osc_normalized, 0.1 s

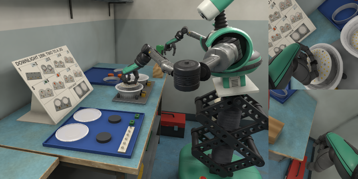R 383 -519 899, 1 -1 -100, 99 -17 1, 35, tips 15 13 125, 15 81 125, 6 43 74, -10 40 66, -22 39 59. L 542 172 851, 2 0 -100, -100 -4 -2, 2, tips 18 -34 106, 20 -56 108, 7 -45 63, -10 -43 56, -22 -41 51. Base. Camera 263 1178 1229, 22 -91 -36, -97 -24 0

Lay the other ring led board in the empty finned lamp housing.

[0.000, 0.000, 0.000, 0.000, 0.000, 0.000, 0.27, 0.000, 0.000, 0.000, 0.000, 0.000, 0.000, 0.000, 0.000, 0.000, 0.000, 0.000, 0.000, 0.000, 0.000, 0.000, 0.004, -0.001, -0.054, 0.000, -0.011, 0.008, 1.00, 0.000, 0.000, 0.000, 0.000, 0.000, 0.000, 0.000, 0.000, 0.000, 0.000, 0.000, 0.000, 0.000, 0.000, 0.000, 0.000, 0.000, 0.000]
